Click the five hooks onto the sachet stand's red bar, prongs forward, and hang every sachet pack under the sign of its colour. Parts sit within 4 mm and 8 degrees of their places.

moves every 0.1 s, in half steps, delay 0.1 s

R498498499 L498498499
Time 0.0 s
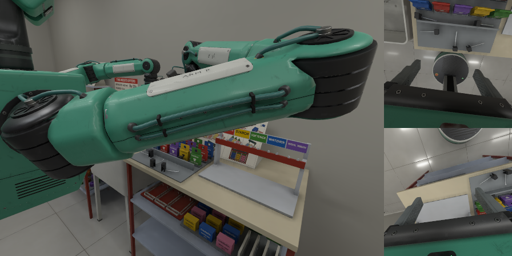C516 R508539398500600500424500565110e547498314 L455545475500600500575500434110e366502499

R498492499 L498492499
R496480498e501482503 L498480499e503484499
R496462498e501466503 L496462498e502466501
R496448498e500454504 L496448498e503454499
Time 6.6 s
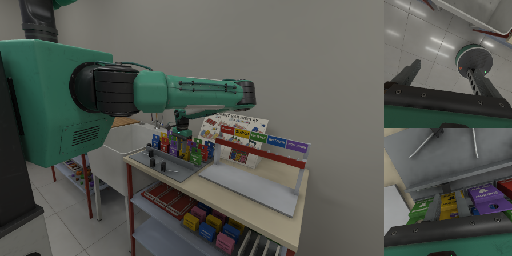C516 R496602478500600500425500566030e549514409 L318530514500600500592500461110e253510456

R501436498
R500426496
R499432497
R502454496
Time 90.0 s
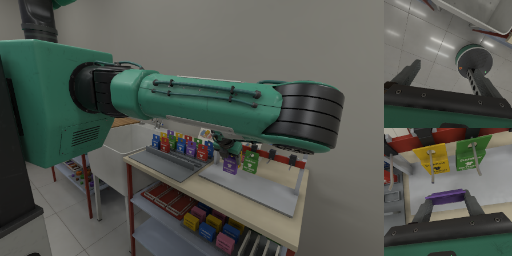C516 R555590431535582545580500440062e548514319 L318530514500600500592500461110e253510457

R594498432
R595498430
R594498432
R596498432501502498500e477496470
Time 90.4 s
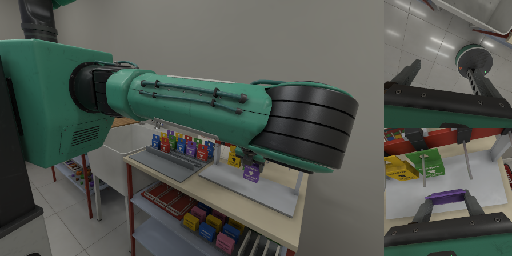C516 R578590415535582545580500440062e539514306 L318530514500600500592500461110e253509457

R593498433e480500474
R589498433e486502484
R572498447
R551498463
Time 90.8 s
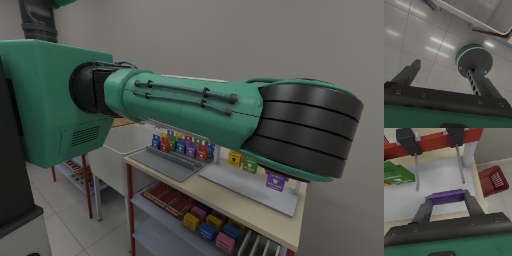C516 R597590402535582545579500439062e535514301 L318530514500600500592500461110e253510457

R525498482
R507498490
hold
hold
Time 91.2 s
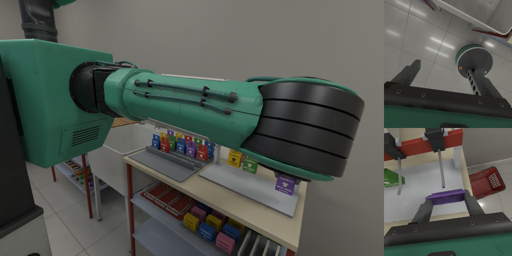C516 R602590398535582545579499439062e535513300 L318530514500600500592500461110e253509457

hold
hold
R496498500
hold
hold
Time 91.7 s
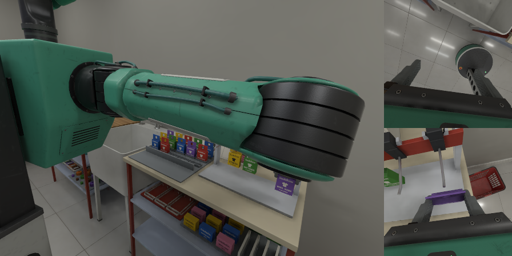C516 R602590398536582545579499439062e535513300 L318530514500600500592500461110e253509457

hold
R507498508502500501500
R517498520
R523500530
R524504533
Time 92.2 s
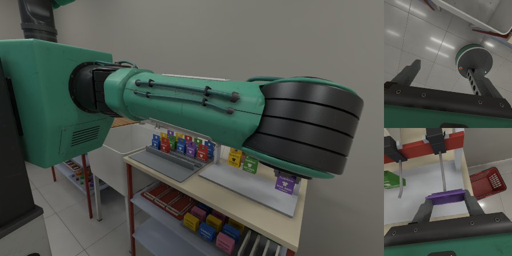C516 R603590400535582546579500439062e537513302 L318530514500600500592500461110e253509457

R526504536
R530500538
R532498539
R528500537
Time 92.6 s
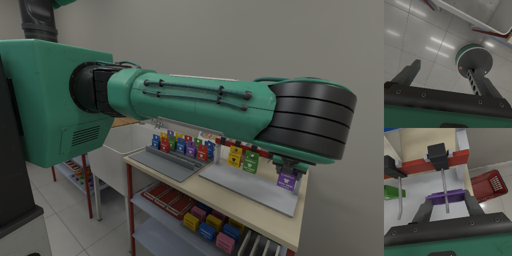C516 R609591408535582546579500439062e542513310 L318530514500600500592500461110e253509457

R521504529
R513506518
R505504507
hold
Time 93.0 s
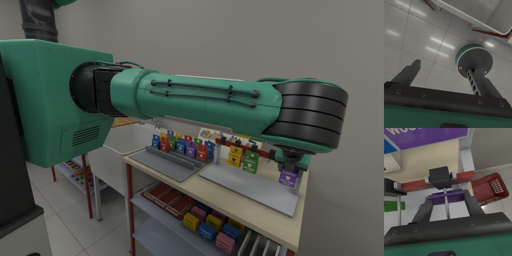C516 R614592414535582546579500439062e547513318 L318530514500600500592500461110e253510457

hold
hold
R499498497500500500505
hold
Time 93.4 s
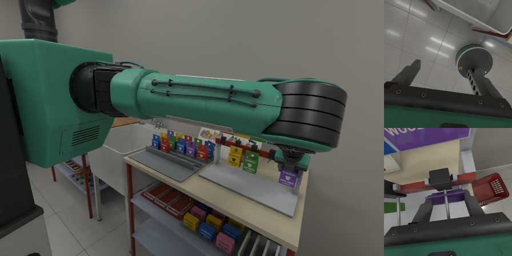C516 R614593415535582546579500439062e547513318 L318530514500600500592500461110e253510456

hold
R498498499
R496496498
R489478487
R479456476e476506460
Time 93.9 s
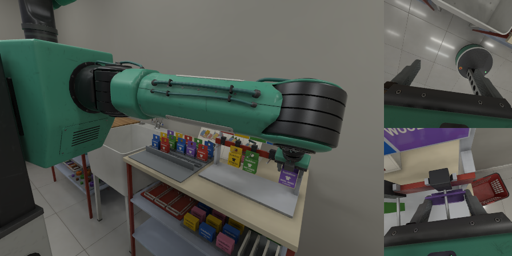C516 R614593415535582546579500439067e547513318 L318530514500600500592500461110e253510457

R468436466e467510447
R454426467500500500503
R435440491
R419462521
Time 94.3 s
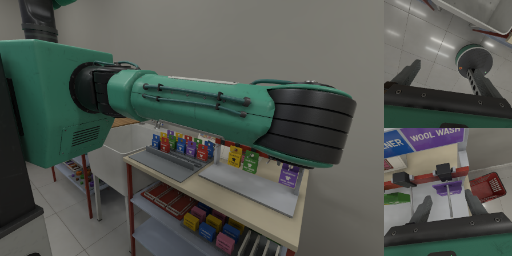C516 R608581409535582546579500439070e541514308 L318530514500600500592500461110e253510457

R409484550
R403496560e511500514
R400500563e517506524
R400500563500498500500
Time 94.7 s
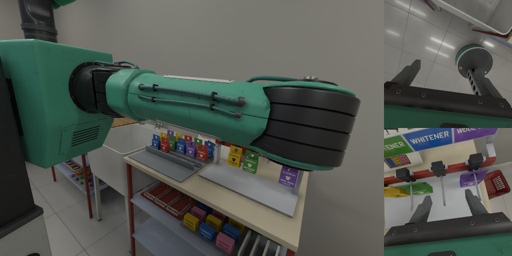C516 R590576417535582545579500439070e540514307 L318530514500600500592500461110e253510457

R403498562
R402500564
R399500565
R400502563
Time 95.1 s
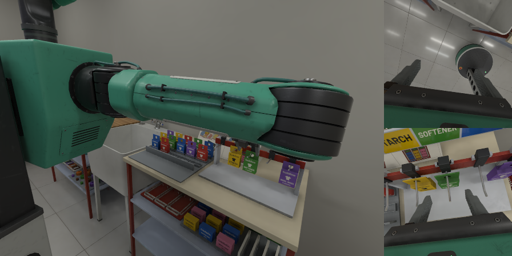C516 R570576431535582546580500439070e545513315 L318530514500600500592500461110e253510457

R403500562
R399498565
R400500563
R403500562e533496614
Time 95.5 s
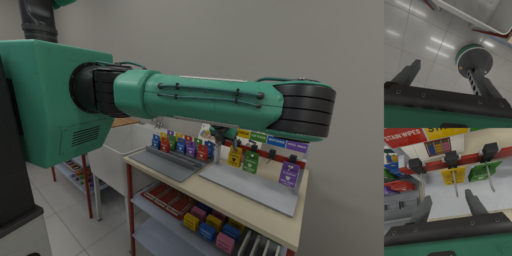C516 R549577444535582546580500440070e553513331 L318530514500600500592500461110e253510457

R404498563500498500500e529494623
R402498564e520494634
R403502562e511500636
R398504562e501500647
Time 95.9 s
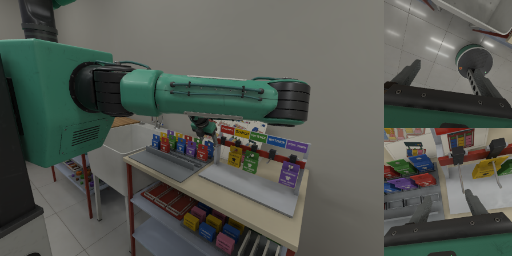C516 R529577458535582546580500440070e559512356 L318530514500600500592500461110e253510456

R400508559
R398512558
R402516555e469514639
R399516556e458516638
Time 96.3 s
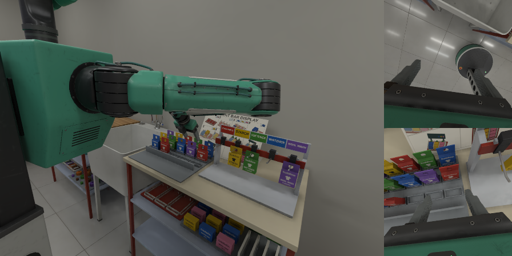C516 R508579471535582546580500440070e557514386 L318530515500600500592500461110e253510456

R400516554500498500500e452514628
R400516554
R400516554
R402518555e429524607
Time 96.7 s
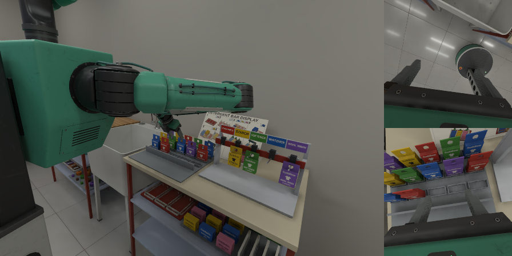C516 R487583483534582546580499441070e547517414 L318530515500600500592500461110e253510456

R408524560e428524596
R421528565e428524582
R445528555e443522558
R468524540
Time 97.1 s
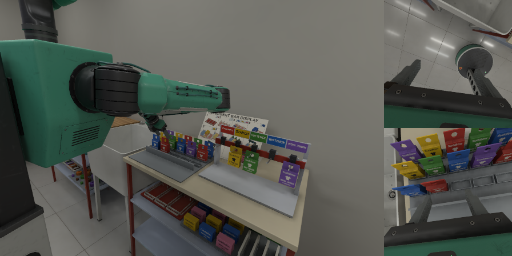C516 R467588496534582546580499441070e531522434 L318530515500600500592500461110e253510456

R487512520
hold
hold
hold
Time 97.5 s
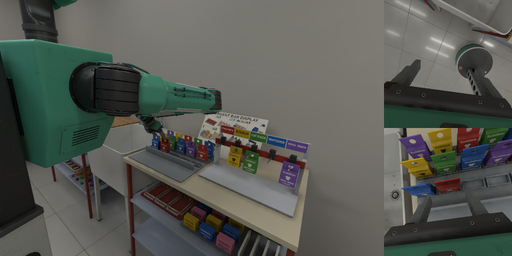C516 R463591502535582546580499441070e526524439 L318530514500600500592500461110e253510456

hold
hold
hold
R505498496
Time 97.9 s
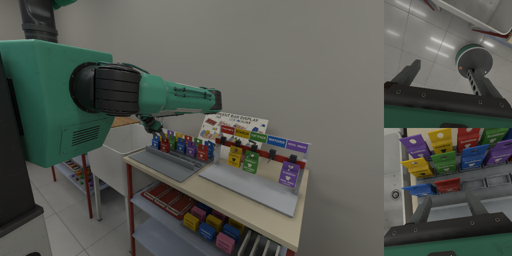C516 R463591502534582546581500441070e526524439 L318530515500600500592500461110e253510456

hold
hold
hold
R506514505
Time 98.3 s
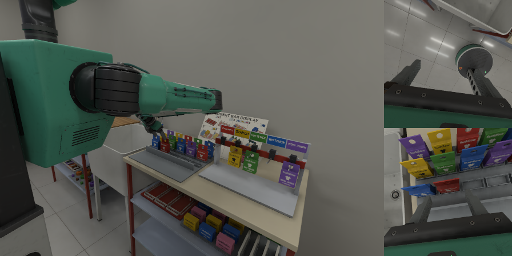C516 R463591502534582546581500441070e526524439 L318530514500600500592500461110e253510456

R513530514
R518540518
R518538521
R517536520
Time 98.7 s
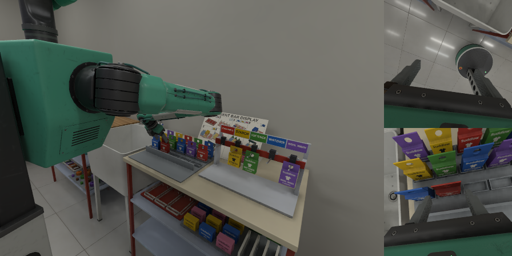C516 R466598505534582546580500441070e526527438 L318530515500600500592500461110e253510456

R514534516
R513528514
R512524511
R508514506
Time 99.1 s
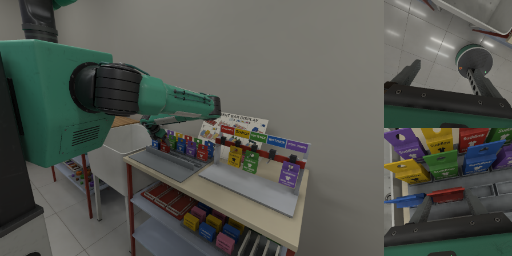C516 R469605509534582546581499441070e525531438 L318530514500600500592500461110e253510456

hold
hold
R499496497500500500497
R501496498500500500496
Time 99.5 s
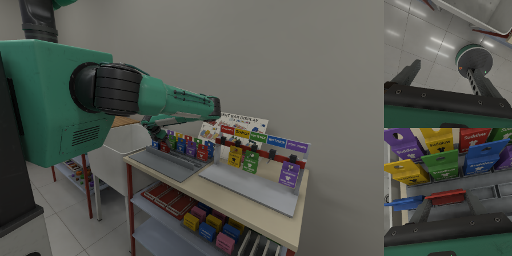C516 R469606510534582546581500441070e525532438 L318530514500600500592500461110e253510456

R501498498
R502498496502500501497
hold
R501498498500500500497
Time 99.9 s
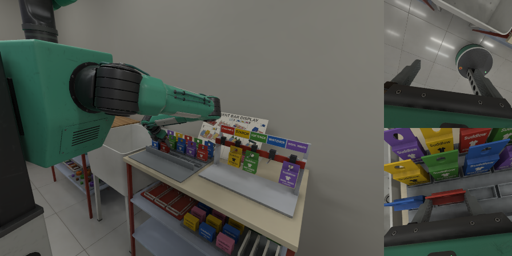C516 R469606510534582546581500441063e525532438 L318530515500600500592500461110e253510456

hold
hold
hold
hold
R502478496e504482502
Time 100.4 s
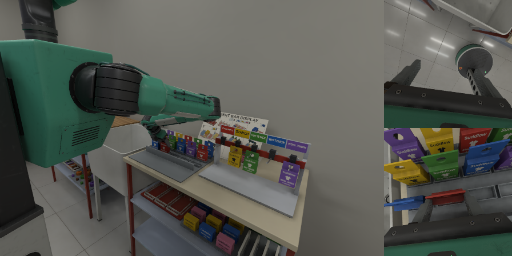C516 R469606510534582546581500441061e525532438 L318530514500600500592500461110e253510456

R504456493e509470500
R512430486e521458490
R523424473e532456478
R542440454
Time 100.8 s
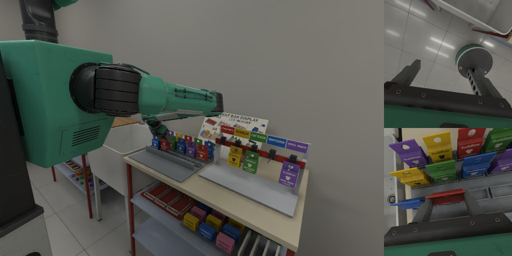C516 R471596508534582546581500441061e527527437 L318530515500600500592500461110e253510456

R559470434
R573486421
R580494415500502500500e567486411
R582500412e561488403
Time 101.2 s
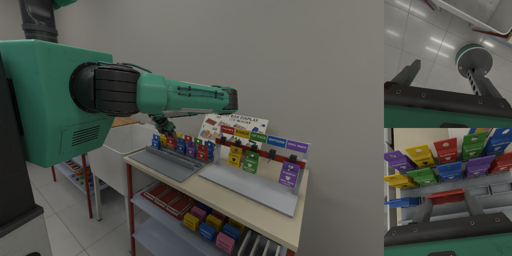C516 R483590495534582546581500441061e539521425 L318530514500600500592500461110e253510456

R579500413e555490398
R579500413e551492389
R580500411e547490378
R581498413500502500500e538490375
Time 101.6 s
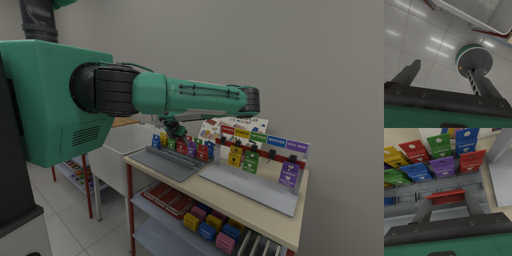C516 R499590477534582546580500440061e552519403 L318530514500600500592500461110e253510456

R583500417e531486370
R588500422
R591500428
R597498435
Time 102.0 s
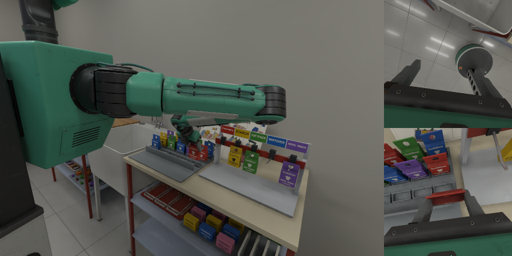C516 R517590461535582546580500440061e559517375 L318530514500600500592500461110e253510456

R593498442500502500500
R575498455
R554498469
R529500483
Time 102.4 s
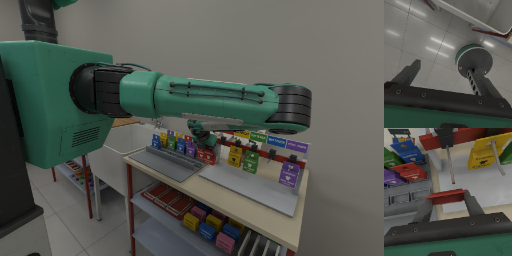C516 R535590450535582546579500439061e558515349 L318530514500600500592500461110e253510457

hold
hold
hold
hold
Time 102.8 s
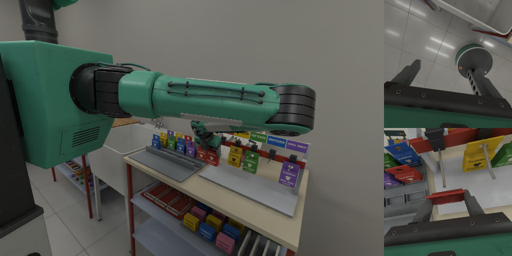C516 R537590449535582545579500439061e557515345 L318530514500600500592500461110e253510457

hold
R498498499
hold
R498498499
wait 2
R507496508e503494513
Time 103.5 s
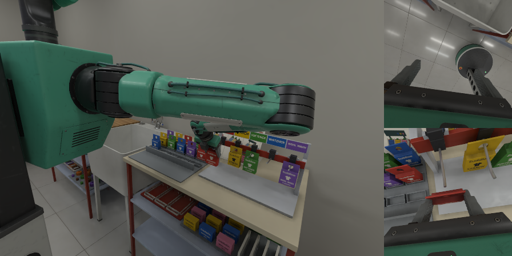C516 R537590449535582545579500439061e557515346 L318530514500600500592500461110e253510457

R518496518e504492518
R524500528
R525504531
R529502535
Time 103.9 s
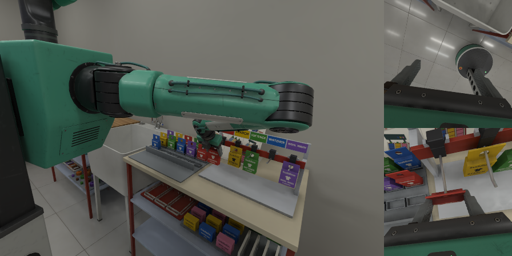C516 R540590453535582545579500439061e558514348 L318530514500600500592500461110e253510457

R532500539
R532500539
R528500537
R522504527
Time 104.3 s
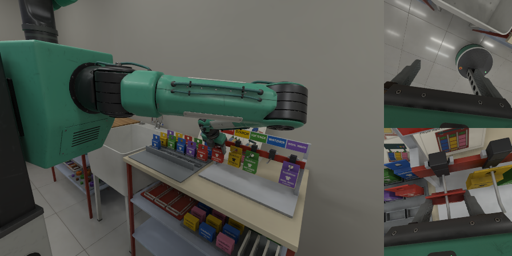C516 R546591461535582545579500439061e558514354 L318530514500600500592500461110e253510457

R514508516
R506506505
hold
R499498497
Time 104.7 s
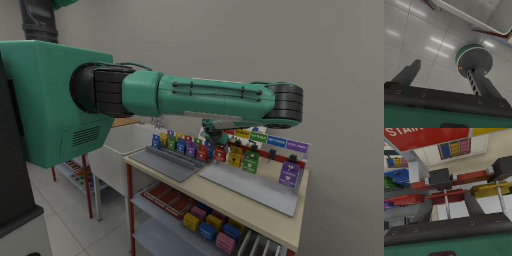C516 R550592465535582545579500439061e559515358 L318530514500600500592500461110e253510456

hold
R499500497500500500506
hold
hold
hold
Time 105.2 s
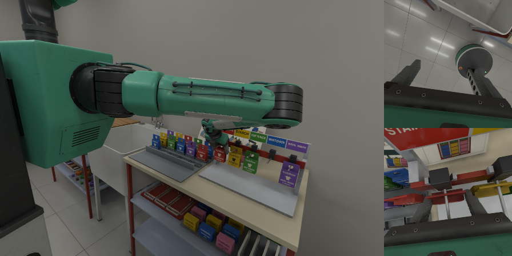C516 R549593465535582545579500439067e559515358 L318530514500600500592500461110e253510456

R497494496
R491478486
R483456476
R468436466
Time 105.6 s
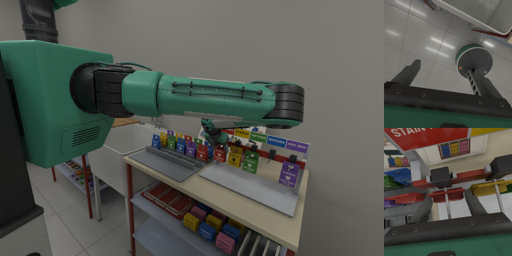C516 R548590464535582545579500439067e559515357 L318530515500600500592500461110e253510457

R455428465500500500503
R436444489e504486513
R418466519e505486559
R407488544500498500500e508492601
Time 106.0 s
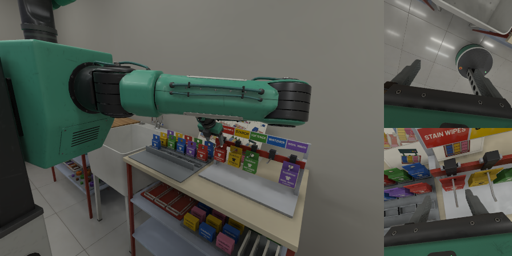C516 R537577460535582546579500439070e558512352 L318530514500600500592500461110e253510456

R404502554e500496622
R399508556e494498634
R395508554e485504638
R396508552e477508637
